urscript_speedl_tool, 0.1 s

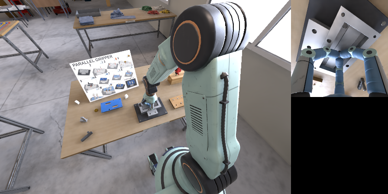R 31 626 373, 0 100 0, -32 0 95, 4, tips 0 -10 132, 9 5 132, -8 5 132. Base. Camera 658, 0 81 58, 100 0 0

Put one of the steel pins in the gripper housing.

speedl(in_tool([0.000, 0.000, 0.000, 0.00, 0.00, 0.00]), a=5)
rq_move(240)
set_thumb([0.000, -0.021, -0.001])
set_index([0.021, 0.011, 0.001])
set_middle([-0.022, 0.012, 0.002])
set_base([0.000, 0.000, 0.00])
